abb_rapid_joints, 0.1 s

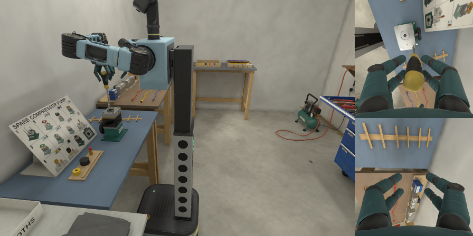R joints 86 90 -82 138 73 -82 39, 404 -327 325, 36 -9 -93, 92 19 34, 46, tips 18 -31 131, 19 31 131, -19 31 131, -19 -31 131. L joints 103 8 -90 97 -77 90 79, 375 -60 362, 0 0 -100, 99 -17 0, 29, tips 19 22 131, 19 -23 131, -19 -22 131, -19 23 131. Torso joints 826. Base. Camera -204 1111 667, 11 -90 -42, -99 -12 0
T_ROB_R: MoveAbsJ [85.9,90.4,-82.3,138.2,73.1,-82.2,38.5], vmax, fine, tool0;
T_ROB_R: g_MoveTo 46.2;
T_ROB_R: Set_thumb [18.3,-31.0,131.0];
T_ROB_R: Set_index [18.6,31.4,131.1];
T_ROB_R: Set_middle [-18.6,30.7,130.9];
T_ROB_R: Set_ring [-18.6,-30.6,131.1];
T_ROB_L: MoveAbsJ [103.2,7.9,-90.3,96.7,-77.0,89.8,79.2], vmax, fine, tool0;
T_ROB_L: g_MoveTo 29.3;
T_ROB_L: Set_thumb [18.8,22.4,131.1];
T_ROB_L: Set_index [18.6,-23.1,130.7];
T_ROB_L: Set_middle [-18.6,-22.3,131.2];
T_ROB_L: Set_ring [-18.6,22.8,131.0];
Set_torso [826.1];
Set_base [0.0,0.0,0.0];

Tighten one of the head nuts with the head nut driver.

T_ROB_R: MoveAbsJ [86.1,90.4,-82.2,138.2,73.4,-82.4,38.5], vmax, fine, tool0;
T_ROB_R: Set_thumb [18.3,-31.3,131.0];
T_ROB_R: Set_index [18.6,31.2,131.1];
T_ROB_R: Set_middle [-18.6,31.5,130.9];
T_ROB_R: Set_ring [-18.6,-31.5,131.1];
T_ROB_L: MoveAbsJ [106.9,7.7,-92.5,96.2,-73.4,87.9,111.8], vmax, fine, tool0;
T_ROB_L: g_MoveTo 29.5;
T_ROB_L: Set_thumb [18.8,22.7,130.6];
T_ROB_L: Set_index [18.6,-23.2,130.7];
T_ROB_L: Set_middle [-18.6,-22.2,131.3];
T_ROB_L: Set_ring [-18.6,23.1,131.1];
Set_torso [824.8];
Set_base [0.1,-0.1,0.0];
